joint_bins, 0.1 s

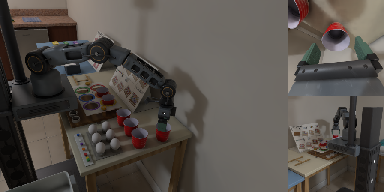R joints 40 68 53 0 60 4, 526 -397 100, 0 -1 -100, 70 71 0, 94. Torso joints 595. Base. Camera 17 -1050 705, 44 75 -49, 88 -48 6

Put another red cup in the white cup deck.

128 130 128 128 125 128 255 128 128 128 128
